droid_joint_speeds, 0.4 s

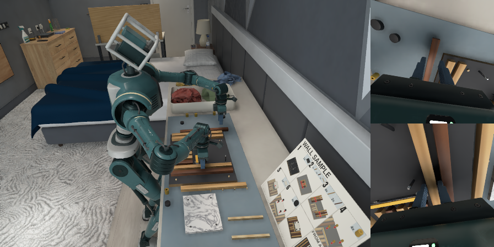R joints 74 66 -92 126 74 -81 -118, 349 -254 49, 1 0 -100, -2 -100 0, 27. L joints 74 25 -78 87 -105 94 59, 496 91 84, 0 0 -100, -2 -100 0, 32. Torso joints 377. Base. Camera 263 -1155 858, 1 85 -53, 100 -5 -5

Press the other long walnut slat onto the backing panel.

[0.03, 0.01, 0.03, 0.01, 0.04, -0.04, -0.01, 0.67, -0.01, 0.03, 0.00, 0.08, 0.00, 0.01, 0.05, 0.71, 0.000, 0.000, 0.000, 0.000]
